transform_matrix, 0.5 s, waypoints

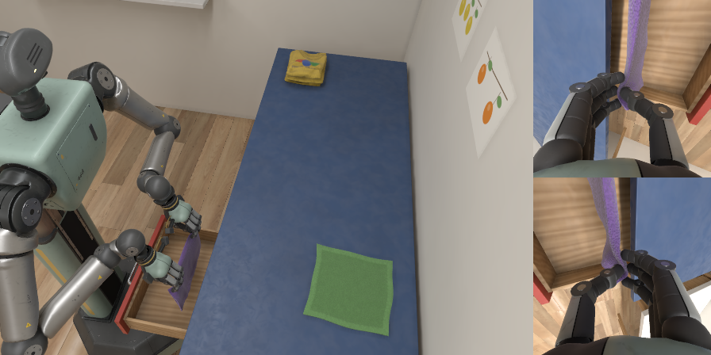R 359 -165 864, 37 -3 -93, 93 -4 37, 3, tips 0 -6 143, 23 7 145, 0 14 148, -23 5 144. L 368 37 863, 34 -3 -94, -94 5 -34, 1, tips 0 6 143, 23 -6 145, 0 -13 148, -23 -6 145. Base. Camera 722 -693 2071, -8 64 -77, 99 13 0
right matrix: 0.047 0.927 0.372 0.359 0.999 -0.038 -0.033 -0.165 -0.017 0.373 -0.927 0.864; gripper: 0.003; thumb: 0.000 -0.006 0.143; index: 0.023 0.007 0.145; middle: 0.000 0.014 0.148; ring: -0.023 0.005 0.144
left matrix: -0.053 -0.938 0.343 0.368 -0.999 0.047 -0.027 0.037 0.009 -0.344 -0.939 0.863; gripper: 0.001; thumb: 0.000 0.006 0.143; index: 0.023 -0.006 0.145; middle: 0.000 -0.013 0.148; ring: -0.023 -0.006 0.145
base: 0.000 0.000 0.000

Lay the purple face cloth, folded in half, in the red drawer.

right matrix: 0.042 0.917 0.397 0.398 0.999 -0.033 -0.028 -0.166 -0.012 0.398 -0.917 0.797; gripper: 0.000; thumb: 0.000 0.001 0.139; index: 0.023 0.003 0.144; middle: 0.000 0.003 0.144
left matrix: -0.052 -0.926 0.373 0.410 -0.999 0.046 -0.025 0.036 0.007 -0.374 -0.927 0.798; gripper: 0.000; thumb: 0.000 -0.002 0.139; index: 0.023 -0.003 0.144; middle: 0.000 -0.002 0.144; ring: -0.023 -0.006 0.144
